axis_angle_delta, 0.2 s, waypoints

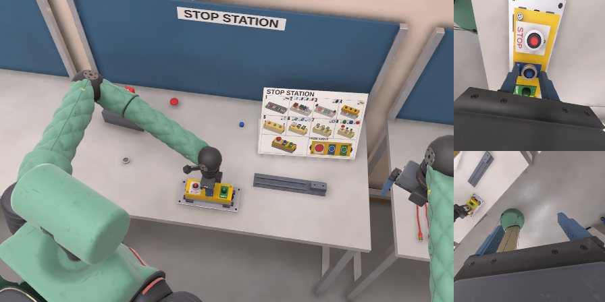R 605 -533 648, 0 0 -100, 0 -100 0, 110. L 594 59 82, 0 0 -100, 93 38 0, 42. Base. Camera 1 -429 1525, 45 31 -84, 59 -80 2

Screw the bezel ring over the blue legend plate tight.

right position: 0.0 0.0 0.0
left position: 0.0 0.1 0.0; rotation: 0.00 0.00 1.00 27.0
base: 0.0 0.0 0.0
